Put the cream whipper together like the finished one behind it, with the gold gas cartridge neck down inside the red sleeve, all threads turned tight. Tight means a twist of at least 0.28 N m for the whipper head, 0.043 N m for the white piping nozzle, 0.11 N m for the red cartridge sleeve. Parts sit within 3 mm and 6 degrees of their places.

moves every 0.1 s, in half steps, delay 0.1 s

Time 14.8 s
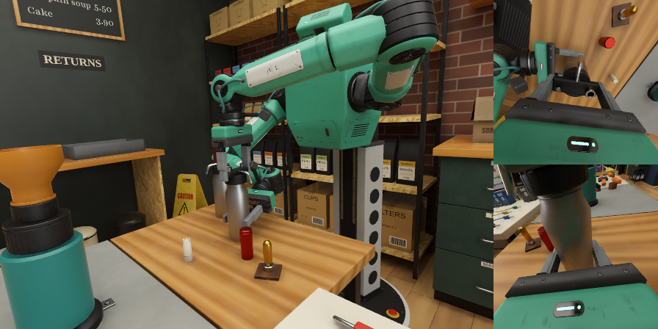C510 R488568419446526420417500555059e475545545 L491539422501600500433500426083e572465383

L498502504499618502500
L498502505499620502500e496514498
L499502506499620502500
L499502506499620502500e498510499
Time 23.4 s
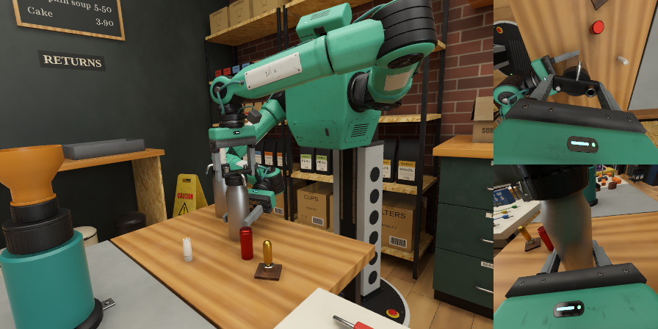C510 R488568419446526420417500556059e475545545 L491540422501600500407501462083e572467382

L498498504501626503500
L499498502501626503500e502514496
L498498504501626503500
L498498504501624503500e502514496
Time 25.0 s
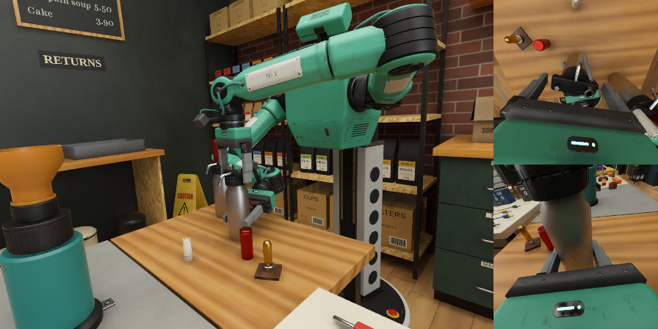C510 R488568419447526420417499555059e475545545 L490540423500600500441500581108e572470382

L501498503500376500500e494492504
L501498503500376500500
L501496503500374500500e496486505
L501498503500376500500
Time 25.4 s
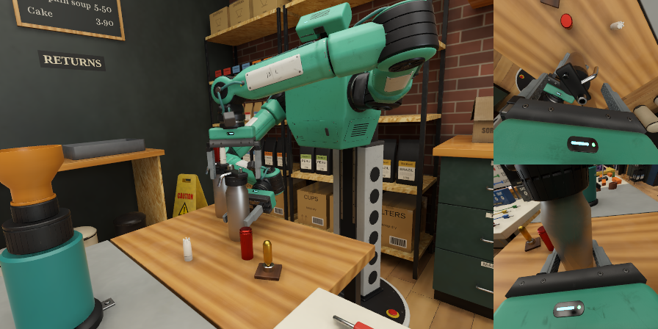C510 R488568419446526420417499555059e475545545 L490540423500600500400500507108e572469382

L501498503500376500500e493488506
L501498503500376500500
L501498503500374500500
L500498504502374501500e493490506
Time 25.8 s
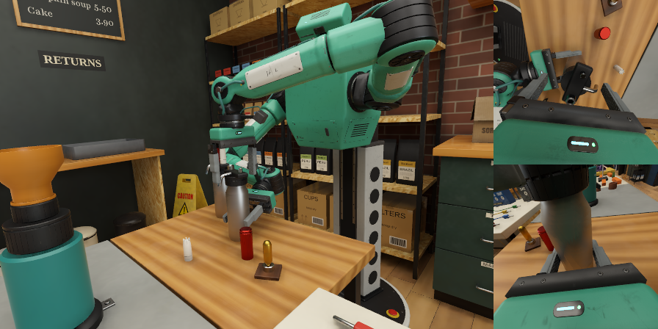C510 R488568419446526420417500555059e475545545 L490540422500600499432500426108e572466382

L500498504502376501500
L501496503500376500500e496488505
L501498503501376498500e493488506
L501498503500402500464
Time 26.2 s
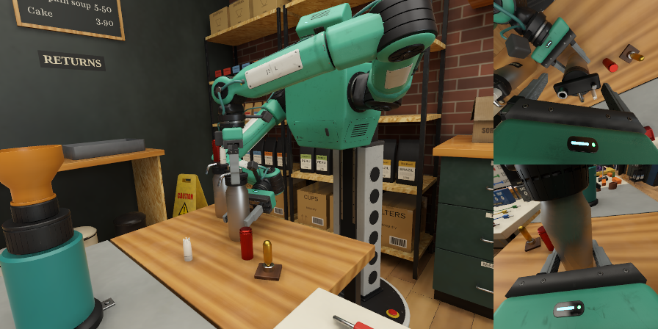C510 R488568419446526420417499555059e475545545 L490540423500600499515500401108e572464383

L501498503500448500500
hold
hold
L500498504502528501500
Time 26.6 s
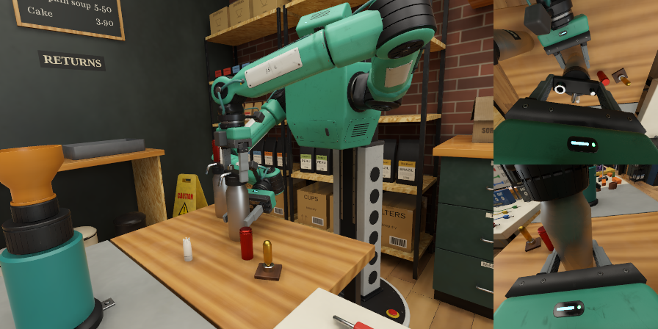C510 R488568419447526420417500555059e475545545 L490540422500600499548499412084e572462384

L500498504502576501500e498508499
L500498504500612500500
L500498504500624500500
L500498504500626500500e500518496
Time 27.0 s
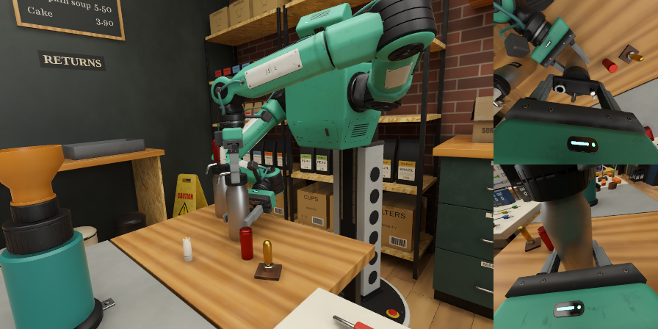C510 R488568419446526420417500556059e475545545 L490540423500600499493499400084e572463383

L501498503500626500500
L501498503499626502500e499514497
L499498502499624502500
L498498504499624502500e498508499
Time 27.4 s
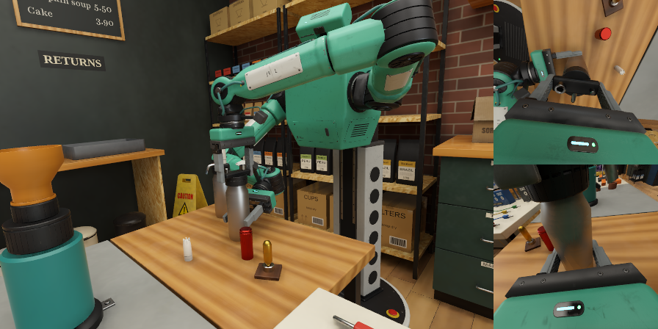C510 R488568419446526420417500556059e475545545 L491540422501600500418500443084e572467382

L498498504499626502500
L498498504499626502500e498508499
L499498502501626503500
L499498502501624503500
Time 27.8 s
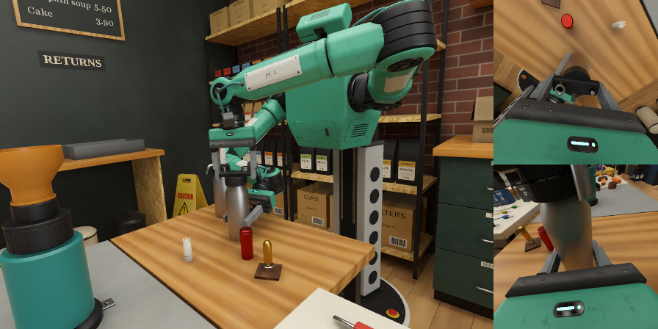C510 R488568419446526420417500556059e475545545 L490540422501600500404501529084e572468382

L498498504501624503500e502514496
L498498504501600503500
L498498504501552503500
L500498504
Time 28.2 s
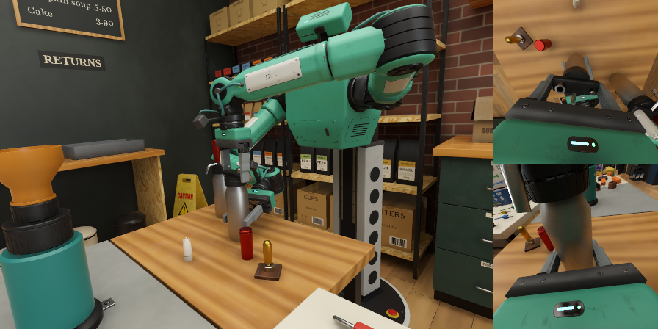C510 R488568419446527420417500556059e475545545 L490540422501600499451501587084e572471382

hold
hold
L498496504501500503524
hold
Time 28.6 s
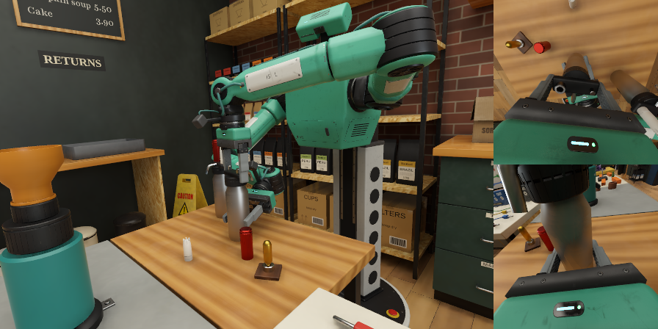C510 R488568419446526420417500556059e475545545 L491540422501600499453501588084e572471381

hold
hold
L503500503502472501500
L501500503500424500500e497494503
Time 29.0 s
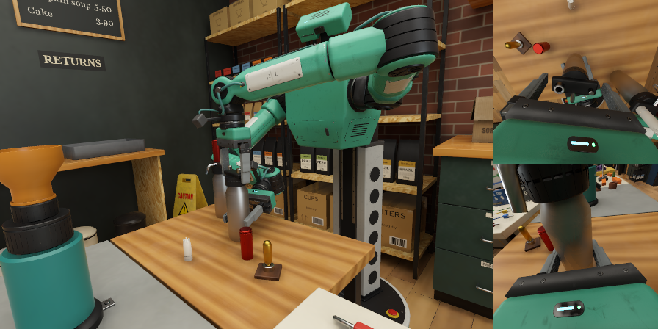C510 R488568419446526420417499555059e475544545 L490540423500600500452500588108e572471381

L501498503500388500500
L501496503500378500500e493486506
L501498503502374501500
L501498503500376500500e494492504
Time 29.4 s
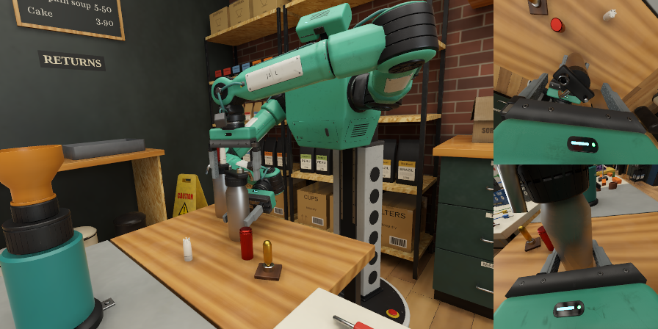C510 R488568419447526420417499555059e474545545 L490540423500600500404500529108e572469382

L501500503501376498500
L501498503501376498500e493486506
L501498503500374500500
L500496504500376500500
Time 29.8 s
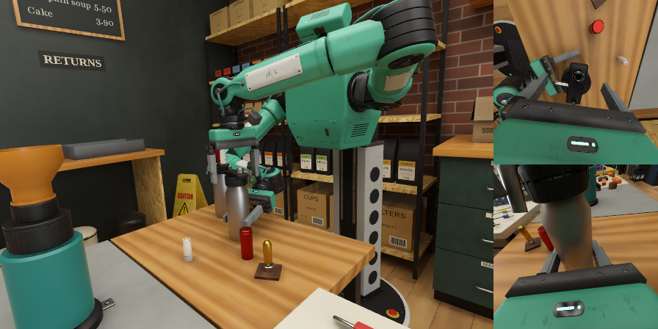C510 R488568419447526420417499555059e475545545 L490540422500600500418500443108e572467382

L501498503500374500500e497494503
L501498503500374500500e496486505
L501496503500376500500
L501496503502376501500e495484506
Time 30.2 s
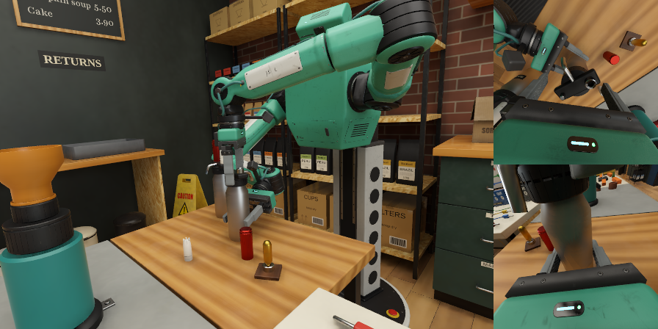C510 R488568419446526420417499555059e475545545 L490540423500600500493500400108e572465383

L501498503502402501464
L501498503500448500500
hold
hold
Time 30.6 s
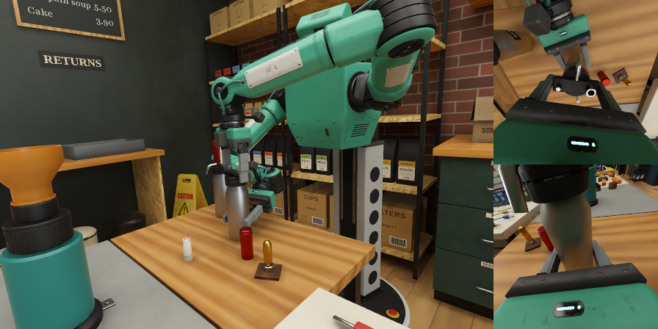C510 R488568419447526420417500555059e475545545 L490540422500600500548500412084e572462384

L500498504500524500500
L500498504500566500500
L500498504500598500500e499512497
L501500503500608500500
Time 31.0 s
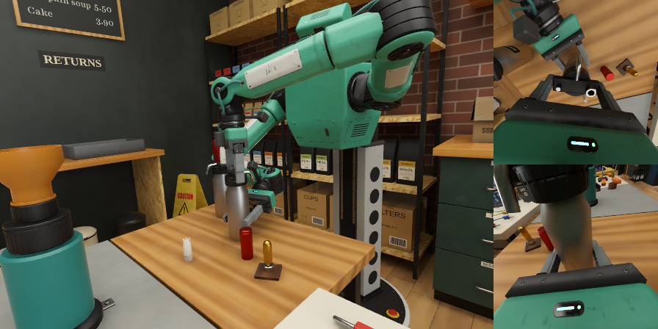C510 R488568419446526420417500556059e475545545 L490540422500600500520500402084e572463383

L501498503499610502500
L501498503499610502500e499514497
L501498503499610502500
L498498504497608501500e496508500
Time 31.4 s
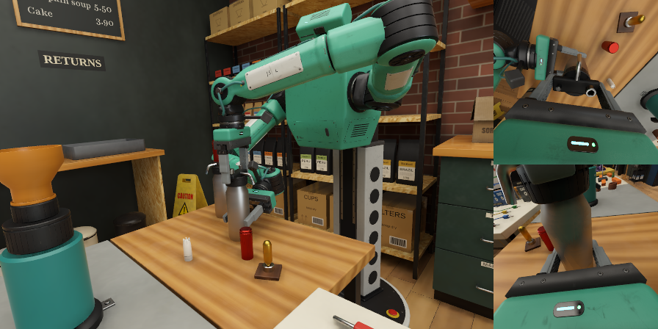C510 R488568419446526420417500556059e475545545 L490540422501600500445501416084e572466382

L498498504499608502500
L499498502499610502500e498508499
L499498502498610504500
L499498502498610504500
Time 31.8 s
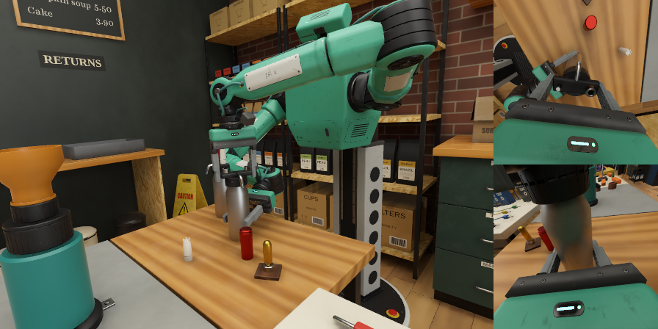C510 R488568419446526420417500556059e475545545 L491540423502600500402502479084e572468382

L498498504498608504500e499514497
L498498504500608504500
L498498504500600504500e501508498
L498498504501588503500
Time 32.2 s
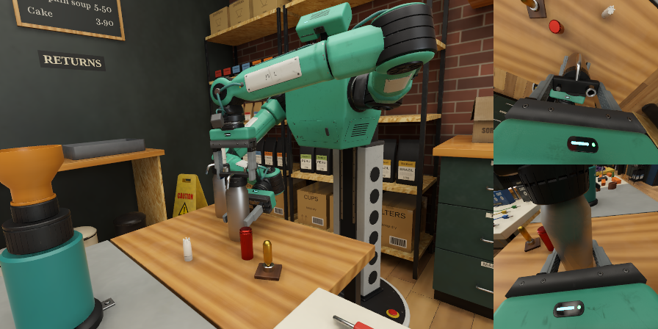C510 R488568419446526420417500556059e475545545 L491540422502600499415502553084e572470382

L498498504501572503500
L500498504503558503500e500504500
L500498504503540503500
L502498505502524501500
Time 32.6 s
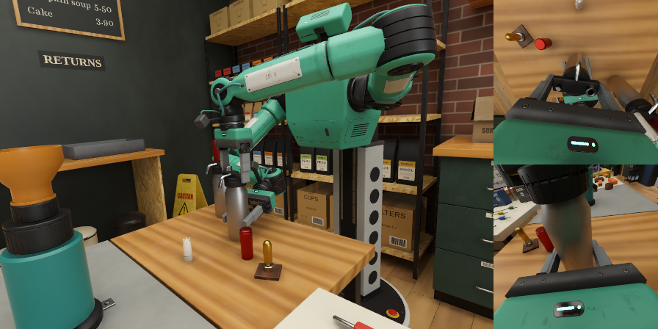C510 R487568419444526422419500558060e475545544 L490540422501600499446501584084e572470382

hold
L499498506502506501500
hold
L500498504502506501524
hold
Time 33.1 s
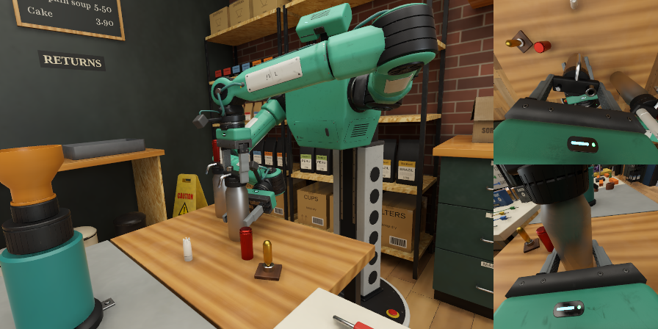C510 R487568419444526421418500558060e475545545 L490540422500600499451501587084e572470382

hold
hold
L501488503
L501468503
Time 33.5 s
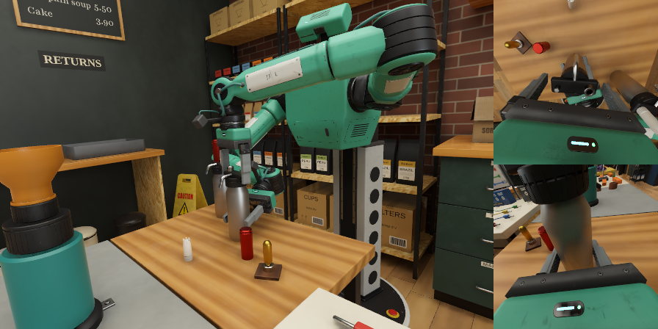C510 R488568419447526420417500555060e475545545 L490540423500600500453500588108e572470382

L491444496500486500460
L475430482500460500460
L458432466500430500460e480470515
L444446453500408500466e469476519
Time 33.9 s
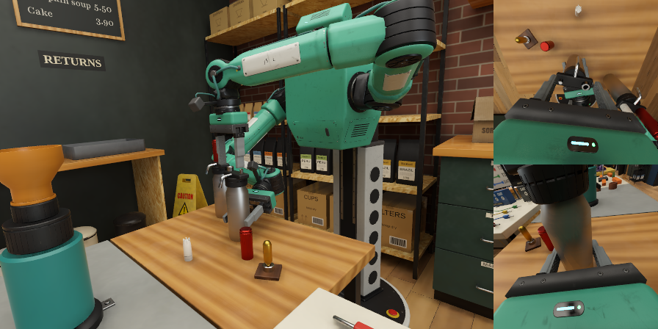C510 R488568419447526420417500555060e475545545 L487529420500600500437500578068e572467382

L439468451500396500500e461484522
L441490451500392500500e459492523
L448514459500390500500e462502520
L458538466500390500500e464514517
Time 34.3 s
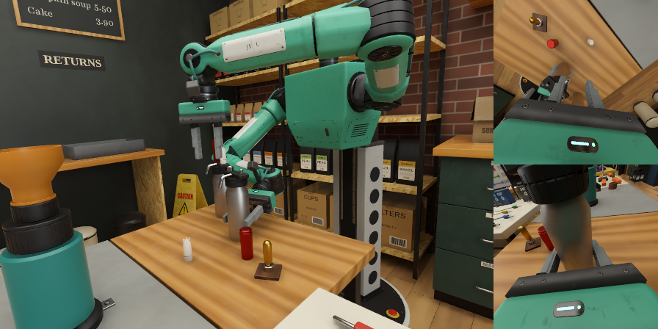C510 R488568419446526420417500555060e475545545 L474524409500600500401500515040e566462386

L467562472500390500500e466526513
L471578476499390502500e466534511
L473588481499390502500e466542511
L473592481500390500500e465544515
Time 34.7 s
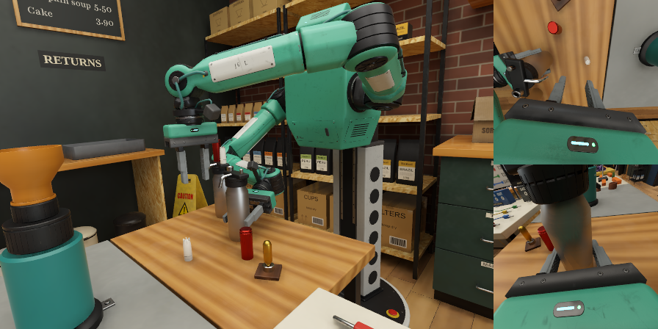C510 R488568419446526420417500555060e475545545 L467538403500600500420500439040e559467389

L476588480500392500500e464544517
L478588481500394500500e463546518
L481572485500410500500e468542518
L486550492500436500500
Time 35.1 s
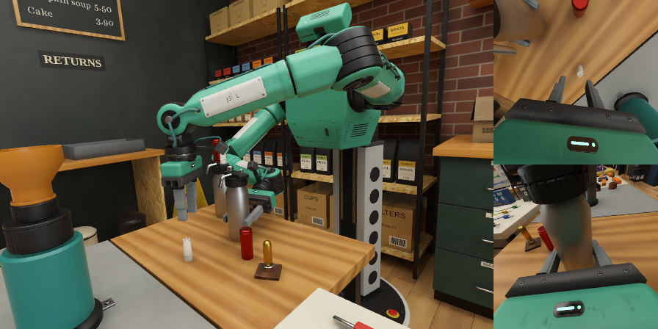C510 R488568419446526420417500555060e475545545 L462557398500600500484500401040e553475392

L493526497499464502500
L498510499499486502500
hold
L501496503
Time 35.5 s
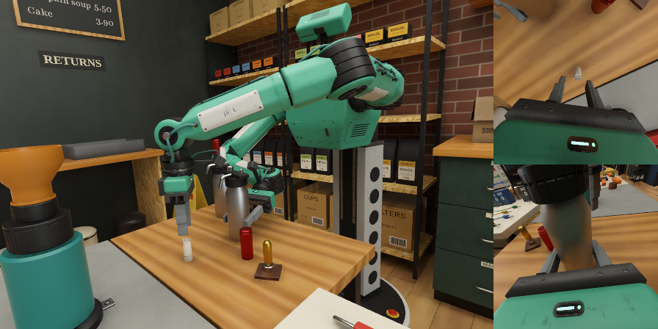C510 R488568419446526420417500555060e475545545 L461562397500600500507500400040e550479393

L501496503498500499500
L501496503
L501496503500500500500
hold
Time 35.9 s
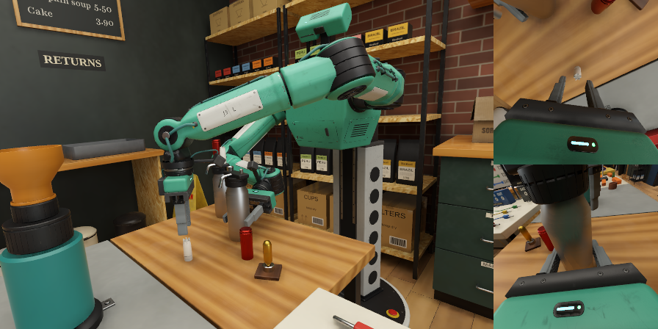C510 R488568419446526420417500555060e475545545 L461562397500600500507500400040e550479394

hold
L502514501
L504530500
L505544498
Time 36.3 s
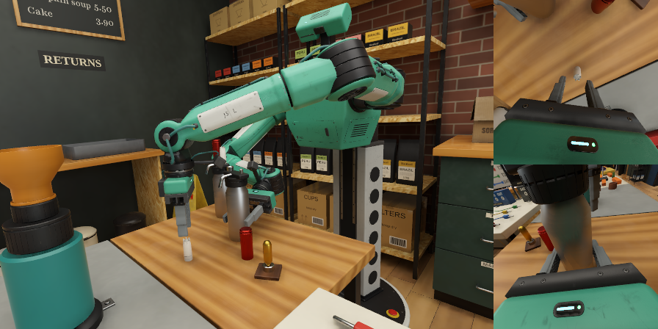C510 R488568419446526420417500555060e475545545 L461564397500600500507500400040e550480393

L504546500
L504544502e485524509
L501534503e489518510
L501516503
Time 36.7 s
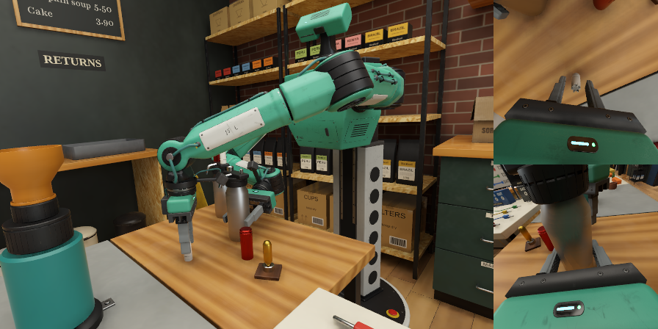C510 R488568419446526420417500555060e475545545 L461574396500600500507500400040e549485394

L501504503
hold
L501496503500500500460
hold
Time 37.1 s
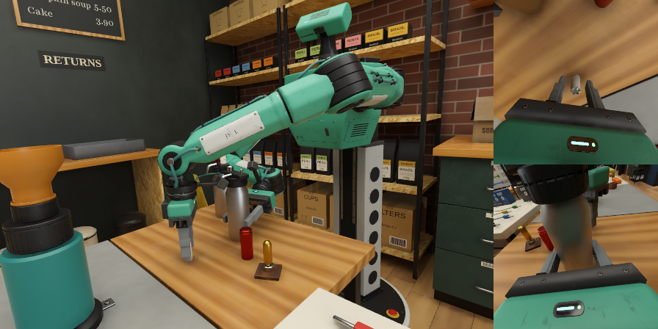C510 R488568419446526420417500555060e475545545 L461575396500600500507500400038e549486394

hold
L501498503
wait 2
L503478503
L505456504500494500500
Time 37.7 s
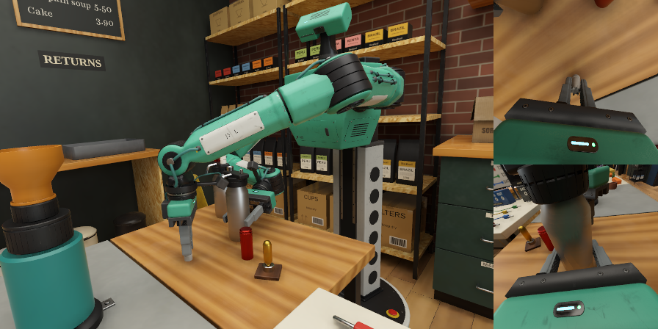C510 R488568419446526420417500555060e475545545 L461575396500600500507500400017e549486394

L516428509500468500500
L528414517500436500500e524444485
L537402521500412500500e534434483
L542400523501400498500e537430486
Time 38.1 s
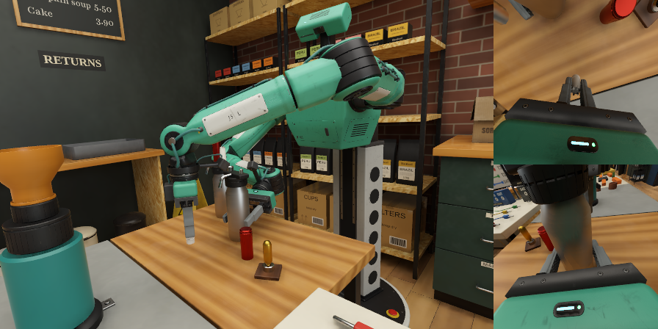C510 R488568419446526420417500555060e475545545 L464563398500600500529500404017e553478391

L546402525501396498500e538432489
L545402527501394498500e541432492
L547402528503394499500e540436494
L549406529503394499500e540436498
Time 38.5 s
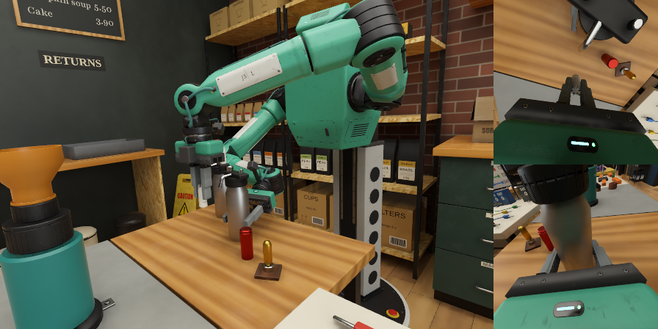C510 R488568419446526420417500555060e475545545 L473543402500600499586500449017e562463388

L555418529501394498500e544438500
L561434534501394498500e547444499
L569454538500398500500e549452498
L570470540500406500500e547462497
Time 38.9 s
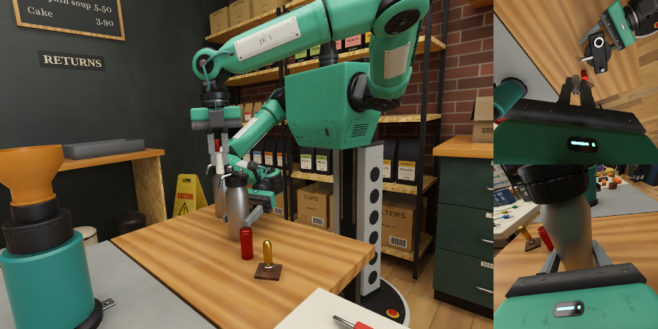C510 R488568419447526420417500555060e475545545 L484526408500600500597500522017e573449388

L556484532501430498500e536474499
L538494522501454498500
L518498513
L506498507500492500500
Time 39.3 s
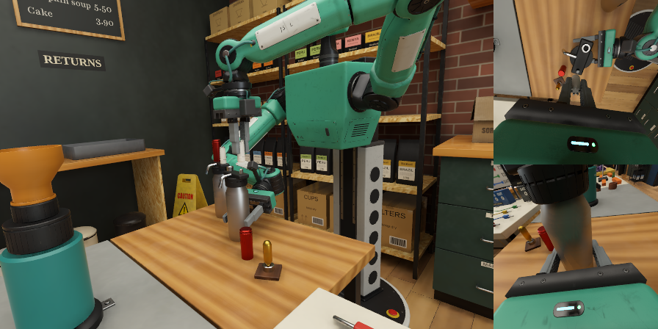C510 R488568419446526420417500555060e475545545 L496522414500600500573500568017e581443387

hold
hold
hold
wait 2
L496502505500492500500
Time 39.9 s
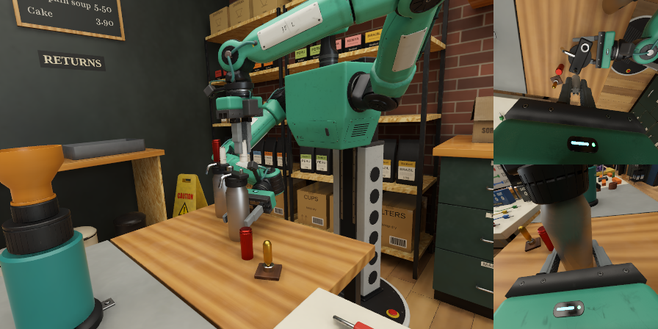C510 R488568419446526420417500555060e475545545 L496522415500600500571500571017e582442387

L492508507500484500500
L490510508500480500500
L490510507500482500500
L496514505
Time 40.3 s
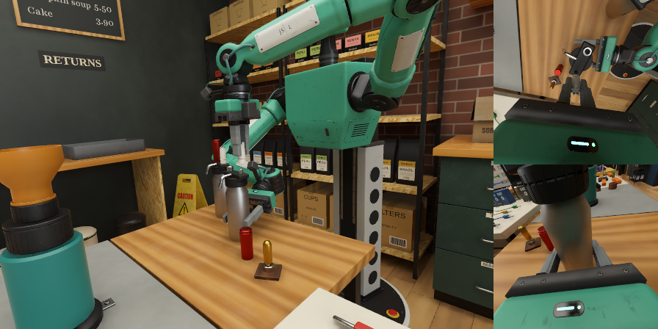C510 R488568419446526420417500555060e475545545 L495524415500600500564500577017e580443388

L500518504499500502500
L501518503499518502500
L501516503500530500500
L501514503500532500500e490512498
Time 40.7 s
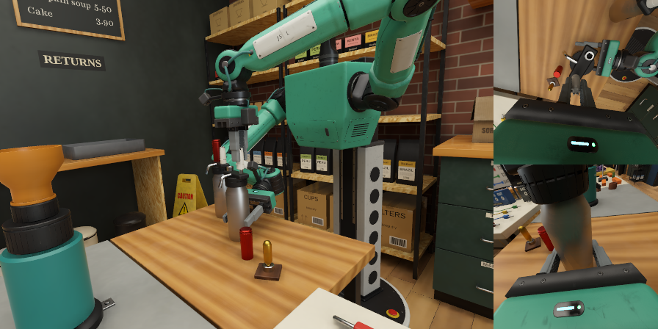C510 R488568419446526420417500555060e475545545 L494528416500600500564500577017e578444387

L499516502498534499500
L500518500498564499500
L500516500500598500500e499530488
L500504500499614502500e503526488
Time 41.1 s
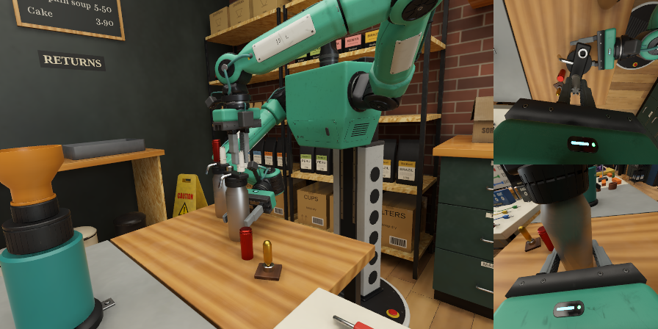C510 R488568419446526420417500555060e475545545 L494529416501600500585500553017e578447387

L502504501499618502500
L500504500499620502500e498526490
L498504499497618501500
L498504499497618501500e496522494
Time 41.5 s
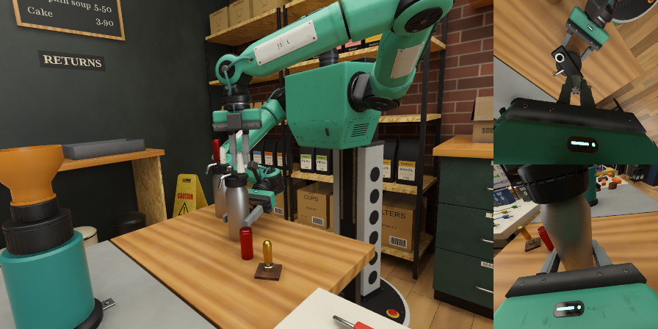C510 R488568419446526420417500556060e475545545 L494529416500600501596500473017e579451384

L498504499497618501500
L498504499499618502500e498518495
L498504499499618502500
L499504502497620501500
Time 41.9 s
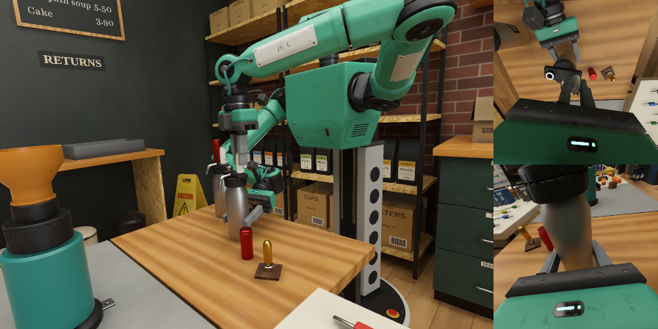C510 R488568419446527420417500556060e475545545 L494529416500600501544500410017e579455383

L499504502497620501500e495520496
L497504501497618501500
L497504501497618501500e495516498
L497504501497620501500
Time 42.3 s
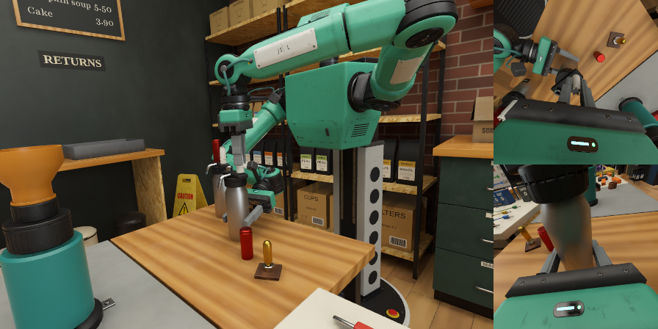C510 R488568419446526420417500556060e475545545 L494529416501600501461501408017e579459382

L499504502497620503500e495516498
L499504502497620503500
L499504502497618503500e496512498
L497504503497618501500
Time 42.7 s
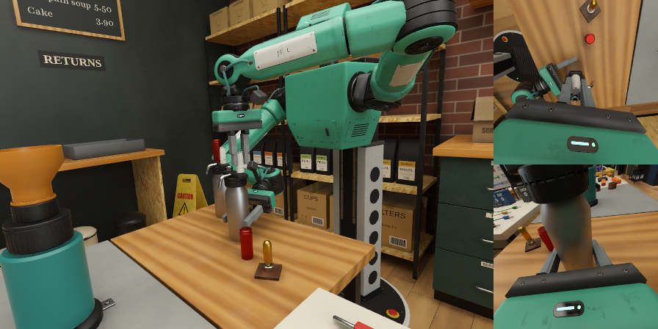C510 R488568419446526420417500556060e475545545 L494529416501600501405501468017e579462381

L498504504499620502500e496512498
L498504504499620502500
L498504504499620502500
L498502504499618502500e496514498
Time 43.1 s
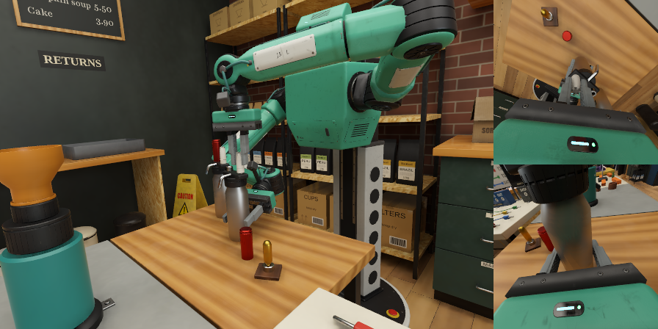C510 R488568419446526420417500556060e475545545 L494530416501600500414501551017e579464380

L501502503499618502500
L501502503499618502500e499514497
L501502503499612502500
L501502503499572502500
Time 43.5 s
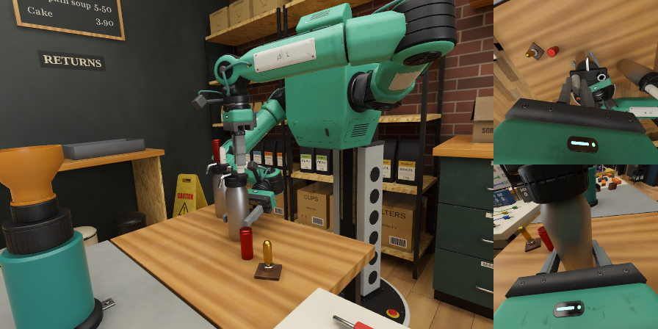C510 R488568419446526420417500556060e475545545 L494530416501600500480500598017e579467380

L501502503499530502500
hold
L499502502
L499502502499498502512
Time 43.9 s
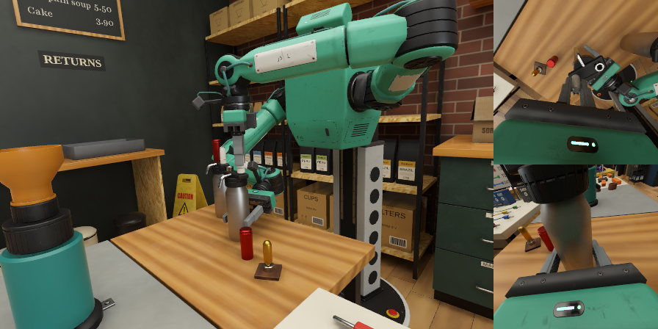C510 R488568419446526420417500556060e475545545 L494530416500600500513500599017e579468379

Le497494503
hold
L501496503498500499500
L501496503500492500500
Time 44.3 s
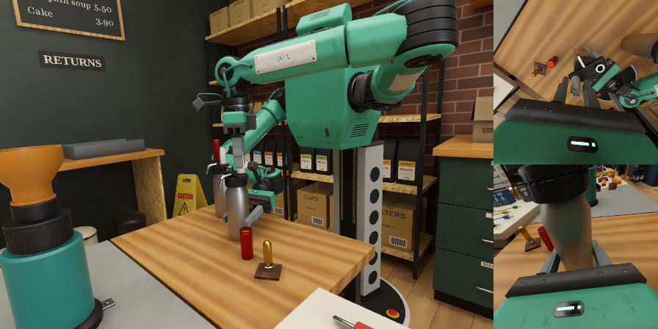C510 R488568419446526420417500555060e475545545 L494530416500600500512500599029e579467379

L501496503500450500500
L501496503500404500500e497496501
L501496503500382500500
L501496503500376500500e496486505
